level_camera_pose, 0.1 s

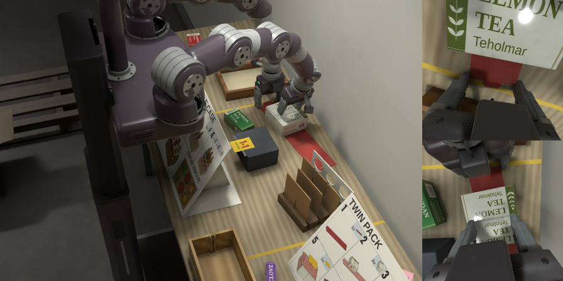R 270 1234 1386, -15 94 30, 90 1 43, 63. L 211 1304 1500, 0 100 0, -89 0 -46, 83. Base. Camera 1316, 0 71 70, 100 0 0
R568809597485594530590501543063 L553826625500600500411500454083 B500500500

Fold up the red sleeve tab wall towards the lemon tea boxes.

R567811597485594530589500546063 L553826625500600500411500454081
